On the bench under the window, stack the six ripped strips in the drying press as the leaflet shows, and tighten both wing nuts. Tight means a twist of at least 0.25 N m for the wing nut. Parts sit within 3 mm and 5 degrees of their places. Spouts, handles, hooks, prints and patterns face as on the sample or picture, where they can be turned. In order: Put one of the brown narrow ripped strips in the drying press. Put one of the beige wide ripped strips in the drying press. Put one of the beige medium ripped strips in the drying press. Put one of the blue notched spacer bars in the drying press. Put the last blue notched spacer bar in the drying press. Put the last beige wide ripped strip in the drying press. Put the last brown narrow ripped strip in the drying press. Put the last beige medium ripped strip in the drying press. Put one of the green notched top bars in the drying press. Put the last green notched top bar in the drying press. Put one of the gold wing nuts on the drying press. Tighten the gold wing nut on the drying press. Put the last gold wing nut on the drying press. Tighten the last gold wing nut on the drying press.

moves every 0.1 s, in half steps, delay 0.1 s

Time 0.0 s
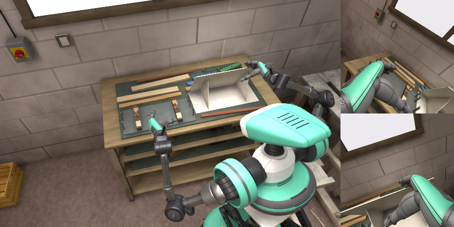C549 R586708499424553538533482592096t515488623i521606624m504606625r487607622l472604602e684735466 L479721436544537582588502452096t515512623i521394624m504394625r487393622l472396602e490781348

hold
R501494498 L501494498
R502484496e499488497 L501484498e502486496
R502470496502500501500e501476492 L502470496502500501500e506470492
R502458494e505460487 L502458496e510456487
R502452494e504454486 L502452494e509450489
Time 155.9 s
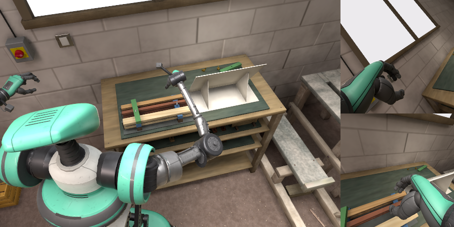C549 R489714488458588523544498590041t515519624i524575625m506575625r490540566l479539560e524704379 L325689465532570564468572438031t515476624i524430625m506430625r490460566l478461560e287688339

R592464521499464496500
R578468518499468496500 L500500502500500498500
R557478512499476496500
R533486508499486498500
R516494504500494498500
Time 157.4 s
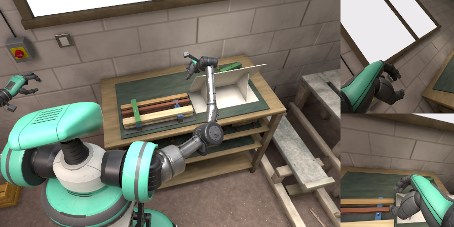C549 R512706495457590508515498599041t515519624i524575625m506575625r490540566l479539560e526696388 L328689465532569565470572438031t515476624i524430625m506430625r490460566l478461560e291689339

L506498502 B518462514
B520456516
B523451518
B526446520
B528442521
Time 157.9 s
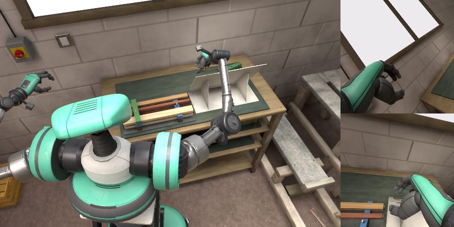C549 R527706507456590506510498600041t515519624i524575625m506575625r490540566l479539560e544696400 L344689467528569567473572436031t515476624i524430625m506430625r490460566l478461560e313689339

B529439523
B531436524
B532433525
R500500500 B533431525
B533430526
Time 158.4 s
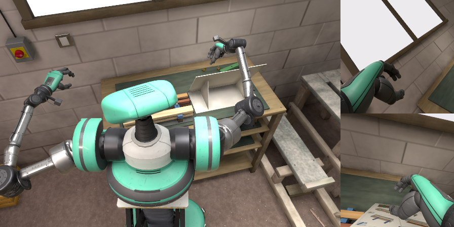C549 R547706527456590502501499600041t515519624i524575625m506575625r490540566l479539560e573696421 L369689472522569569478572434031t515476624i524430625m506430625r490460566l478461560e347689341

B534430526
B534430526
B534431525
B533432525
B531434524
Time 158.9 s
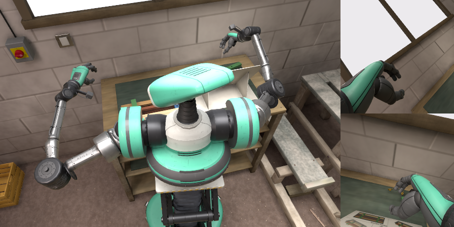C549 R568706551455589498492499600041t515519624i524575625m506575625r490540566l479539560e602696448 L395689480516569570484572433031t515476624i524430625m506430625r490460566l478461560e385689347

B530437523
B528441522
B526445521
B524450519
B522454517
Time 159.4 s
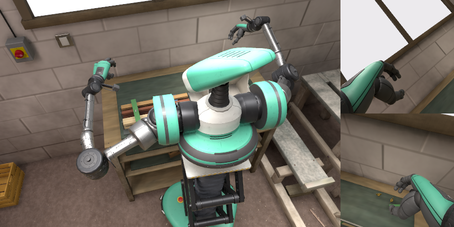C549 R584706572456589494485499599041t515519624i524575625m506575625r490540566l479539560e627696473 L417689488510569571489572431031t515476624i524430625m506430625r490460566l478461560e418689355

B519460515
B516465513
B513472510
L495500497500500500500 B510478508
B507485505
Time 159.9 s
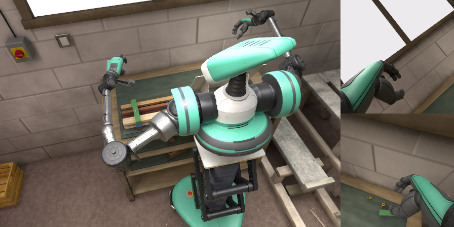C549 R592707586456589492480499598041t515519624i524575625m506575625r490540566l479539560e641696490 L430689494507569572493572431031t515476624i524430625m506430625r490460566l478461560e438689362

B504492503
hold
hold
hold
hold
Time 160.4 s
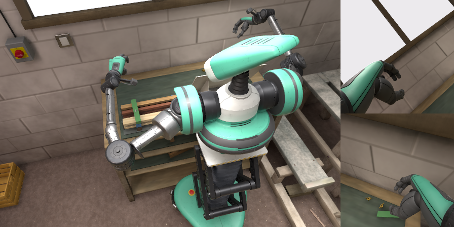C549 R593706588456590492479499598041t515519624i524575625m506575625r490540566l479539560e643696493 L431689495506569572493572431031t515476624i524430625m506430625r490460566l478461560e442688363

hold
hold
hold
hold
hold
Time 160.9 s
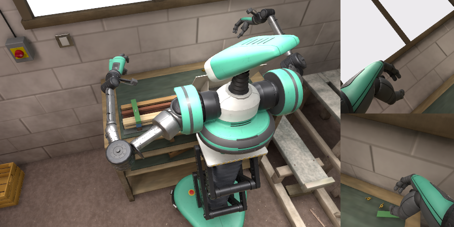C549 R593706588456589492479499598041t515519624i524575625m506575625r490540566l479539560e643696493 L431689495506569572493572431031t515476624i524430625m506430625r490460566l478461560e442689363

R500502500 L500502500
R500514500e495522504 L502512501e502514501
R500530500e491542506 L500526503e500530503
R499546502e491558506 L499542502e503542502
R500550503e494560505 L499550502e503546502
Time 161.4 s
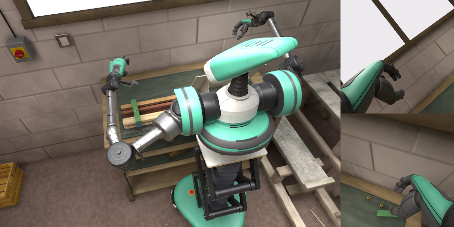C549 R593711588456590492479499598041t515519624i524575625m506575625r490540566l479539560e643700494 L431693495506569572493572431031t515476624i524430625m506430625r490460566l478461560e442691364

R499550502e495560506 L500550500e503546502
R500542500e497556508 L500542500498500499500e503546502
R500538500498500499500e499552509 L500540500e505546504
R500546500e499556509 L500546500e505550504
R500546500e500560507 L500548500e505552504
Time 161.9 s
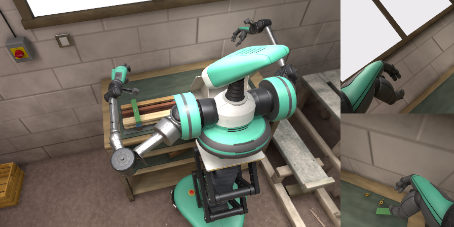C549 R593723588457590491479499598041t515519624i524575625m506575625r490540566l479539560e642715495 L431705495506570571493571430031t515476624i524430625m506430625r490460566l478461560e443703364

R500546500e500560507 L500544500e506552505
R500542500e500558507 L500542500e506552505
R500542500e501556508 L500542500e506552505
R500540500e501556508 L500540500e507552505
R500542500e501558508 L500542500e507552505
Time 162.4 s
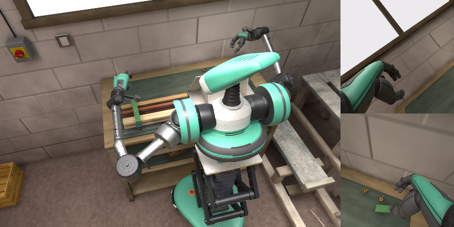C549 R593735588457590491479499598041t515519624i524575625m506575625r490540566l479539560e642730497 L431717495506570571494571430031t515476624i524430625m506430625r490460566l478461560e445716365

R500542500e501560508 L500542500e509554504
R501542498e501562508 L501544498e509558504
R501536498e500560510 L501538498e509558504
R501524498502500501500e498554513 L501526498502500501500e508554506
Re497536510 L500512497e507536505
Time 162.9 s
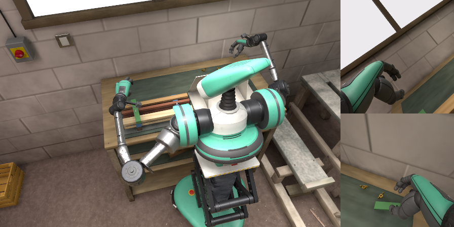C549 R593745588457590491479499598041t515519624i524575625m506575625r490540566l479539560e642745499 L431727495506570571493571430031t515476624i524430625m506430625r490460566l478461560e447730366

R500498497 L501500496
hold
hold
L500504500
hold
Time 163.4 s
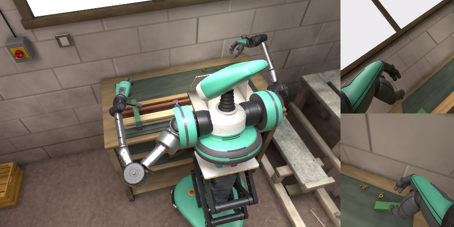C549 R593745588456590492479498598041t515519624i524575625m506575625r490540566l479539560e642749501 L431728494506570572493572431031t515476624i524430625m506430625r490460566l478461560e448734367

R502504501
R513504502499496502500
R528506502499492504500
R541520505500486507500
R547540506500480507500
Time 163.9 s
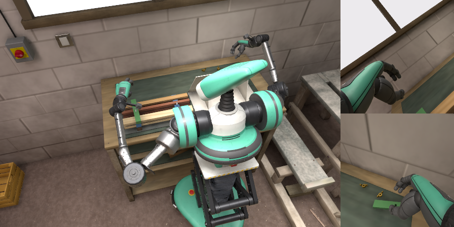C549 R596746588455589490476498597041t515519624i524575625m506575625r490540566l479539560e642749500 L431728495506570572493572431031t515476624i524430625m506430625r490460566l478461560e448734367

R534564507500478503500
R513578509502480497500
R488580516503480492500
R475568524501480491500
R473548525500482490500
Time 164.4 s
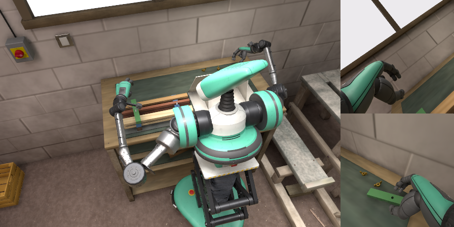C549 R601763591458589483458498591041t515519624i524575625m506575625r490540566l479539560e641752500 L431728495506570572493572431031t515476624i524430625m506430625r490460566l478461560e448734367

R479530519500488493500
R489512509501494496500
R496504502
hold
hold
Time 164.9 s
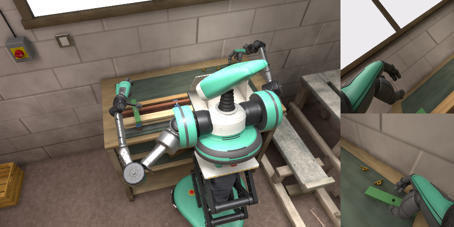C549 R597768594463591480451500587041t515519624i524575625m506575625r490540566l479539560e635750504 L431728495506570571493572431031t515476624i524430625m506430625r490460566l478461560e448734367

hold
R500508500
R500516500 L500500500
R500524500
R500526500
R500526500
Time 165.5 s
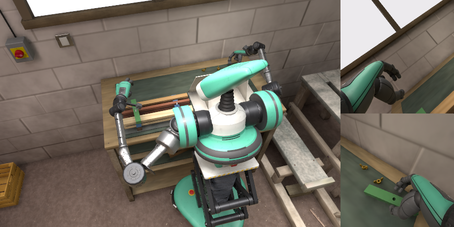C549 R597772594463591480451500587041t515519624i524575625m506575625r490540566l479539560e635751504 L431728495506570571493572431031t515476624i524430625m506430625r490460566l478461560e448734367

R500524500
R500520500
R500514500
R500508500
hold
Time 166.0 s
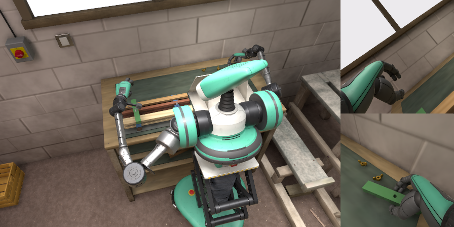C549 R597776594463591480451500587041t515519624i524575625m506575625r490540566l479539560e635753503 L431728495506570571493572431031t515476624i524430625m506430625r490460566l478461560e448734367

hold
Rt500502500i500497500m500498500
Rt500508500i500492500m500492500
Rt500511500i500488500m500489500
Rt500511500i500489500m500488500
Rt500502500i500497500m500495500
Ri499497499m500499500
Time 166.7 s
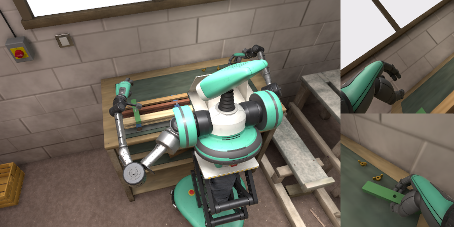C549 R597776594463591480451499587026t515526625i524567626m506568625r490540566l479539560e635753503 L431728495506570571493572431031t515476624i524430625m506430625r490460566l478461560e448734367

Rt501513496i498492497m500495497r500500499l500500499
Rt502526491i498486495m499489495r500500497l501500497
Rt504534487i498482494m499484494
Ri498482494m499485494r500500497
Rr500500497l501500497
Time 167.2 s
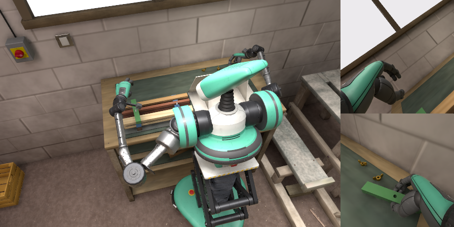C549 R597777594463591480451500587023t515527624i524565625m506566625r490540563l479539557e635753503 L431728495506570571493572431031t515476624i524430625m506430625r490460566l478461560e448734367

Ri497482494
Rr500500497
Rr500500497l500500498
R500498500
R500494500
R498482499t504528489i497483495m499487495r500501498l500501498
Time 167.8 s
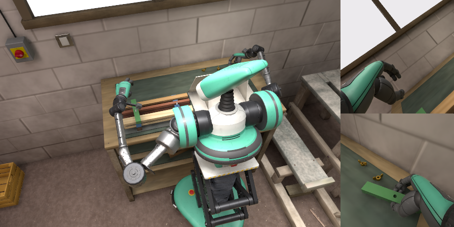C549 R597777594463591480451500587023t515528624i524566625m507566625r491540559l479539553e635753503 L431728495506570571493572431031t515476624i524430625m506430625r490460566l478461560e448734367

R500468497t503522493i498487496m499490497
R499454487503502500500
R499444474504504501500i498486496r499501499l500501499
R497436456506504502500t503525491i498485495m500488495r499502499
R495428438508504503500t504529489i498483494m500487494
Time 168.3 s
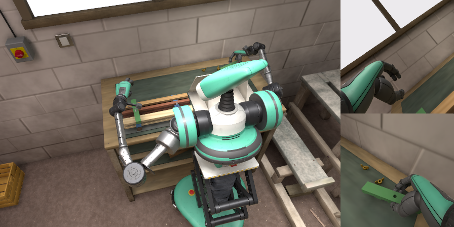C549 R597768592463591482453499588024t515527624i524566626m506566625r491541557l479541552e637753502 L431728495506570571493572431031t515476624i524430625m506430625r490460566l478461560e448734367

R494424425508506503500t504532488i498482494m499485494l500501500
R493422417509508504500t504532487r500501500
R494422415509508504500
R492422414509506504500
R492422414509506504500
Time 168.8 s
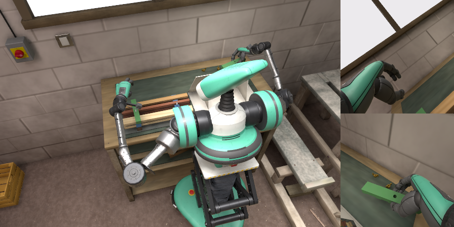C549 R595750574461592492458490590023t515527624i524565626m506566625r490542556l478542551e649756491 L431728495506570571493572431031t515476624i524430625m506430625r490460566l478461560e448734367

R492422414509508504500
R489422419509508504500t504530488m500486494
R484420425508508506500
R474420440507508505500
R458420458505510506500t504529489i497483494m499487494
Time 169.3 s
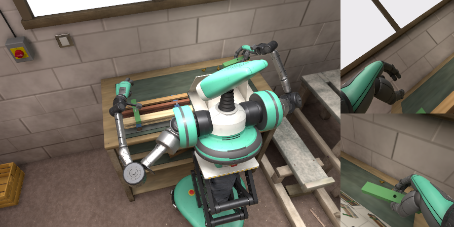C549 R592731554458590503465481592023t515527624i525565626m506566625r490543556l478542551e657754484 L431728495506570572493572431031t515476624i524430625m506430625r490460566l478461560e448734367

R442420478504510508500
R431420493501512508500
R428424501501512508500m500487495
R432432503503510507500
R446446503503508507500t504530489
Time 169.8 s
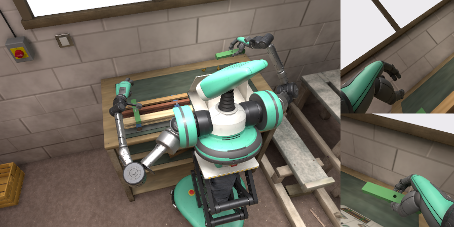C549 R578711548453588510476476594023t515527624i524565626m506566625r490543556l478542551e651743496 L431728495506570571493572431031t515476624i524430625m506430625r490460566l478461560e448734367

R464462502502506504500
R480480501500504503500
R493492500
hold
hold
